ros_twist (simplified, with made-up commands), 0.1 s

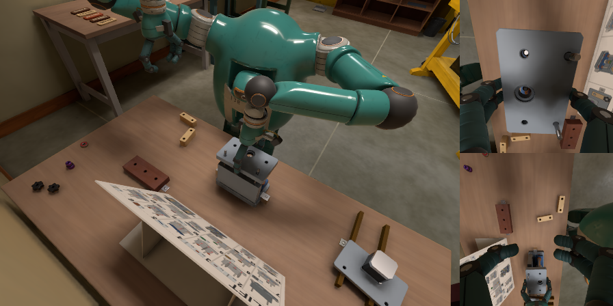R 316 -225 338, 0 0 -100, -97 22 0, 50, tips 0 -34 131, 12 33 132, -12 33 132. L 403 82 155, 1 -1 -100, 97 -26 1, 94, tips 0 56 145, 12 -55 147, -12 -55 146. Base. Camera 845 155 682, -63 -19 -75, -34 94 6

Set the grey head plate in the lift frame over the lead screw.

right_twist: {linear: {x: 0.000, y: 0.000, z: 0.000}, angular: {x: 0.00, y: 0.00, z: 0.00}}
right_gripper: {position: 0.050}
right_thumb: {thumb_x: 0.000, thumb_y: 0.000, thumb_z: 0.000}
right_index: {index_x: 0.000, index_y: 0.000, index_z: 0.000}
right_middle: {middle_x: 0.000, middle_y: 0.000, middle_z: 0.000}
left_twist: {linear: {x: 0.008, y: 0.000, z: -0.028}, angular: {x: 0.00, y: 0.00, z: 0.00}}
left_gripper: {position: 0.079}
left_thumb: {thumb_x: 0.000, thumb_y: 0.000, thumb_z: 0.000}
left_index: {index_x: 0.000, index_y: 0.000, index_z: 0.000}
left_middle: {middle_x: 0.000, middle_y: 0.000, middle_z: 0.000}
cmd_vel: {linear: {x: 0.000, y: 0.000}, angular: {z: 0.00}}
